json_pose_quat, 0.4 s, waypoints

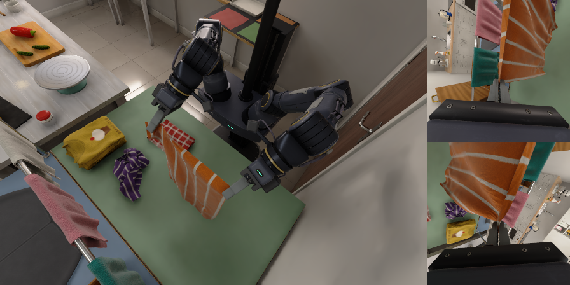R 617 52 1280, 70 -14 -70, 69 37 62, 3. L 618 324 1280, 68 -27 -68, -71 -1 -70, 2. Base. Camera 773 366 1747, -43 -29 -86, -65 75 7
{"right": {"position": [0.617, 0.052, 1.280], "rotation": [0.353, 0.538, 0.749, 0.160], "gripper": 0.003}, "left": {"position": [0.618, 0.324, 1.280], "rotation": [0.175, -0.612, 0.683, -0.358], "gripper": 0.002}, "base": [0.000, 0.000, 0.000]}

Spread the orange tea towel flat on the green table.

{"right": {"position": [0.632, 0.052, 1.267], "rotation": [0.352, 0.538, 0.749, 0.161], "gripper": 0.006}, "left": {"position": [0.633, 0.324, 1.266], "rotation": [0.172, -0.614, 0.679, -0.363], "gripper": 0.000}, "base": [0.000, 0.001, 0.000]}
